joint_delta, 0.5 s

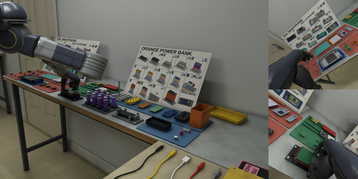R joints 47 70 -110 130 25 -81 91, 376 -91 28, 1 11 -99, 100 2 1, 15, tips 17 26 107, 17 66 108, 6 45 63, -10 43 55, -22 42 51. L joints -76 -66 146 125 93 -112 8, 268 393 236, 0 0 -100, -100 0 0, 96, tips 15 12 123, 21 -106 124, 4 -106 125, -13 -107 122, -28 -104 102. Torso joints 525. Base. Camera -256 -1059 385, 74 61 -29, 64 -76 3

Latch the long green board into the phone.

R503492486493485508502485t500507497i501493497m500500500r500500500l500500500 L499500499500499500500500 B500500500
